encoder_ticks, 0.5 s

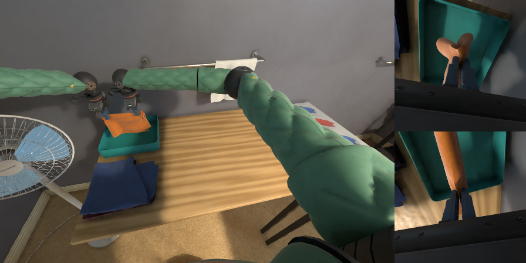R joints 87 8 -93 77 79 -83 -20, 865 175 1002, 15 0 -99, 99 1 15, 7. L joints 109 47 -125 95 -85 62 136, 864 328 1003, 16 0 -99, 99 0 16, 7. Torso joints 730. Base. Camera 148 -12 1493, 71 -15 -69, -21 -98 1
3040,2140,993,2927,2950,1103,1817,7,3294,2577,628,3134,1076,2756,3593,7,730,0,0,2048

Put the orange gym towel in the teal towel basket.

3037,2132,942,2912,2800,1204,1860,4,3235,2579,656,3117,893,2637,3676,5,730,0,0,2048
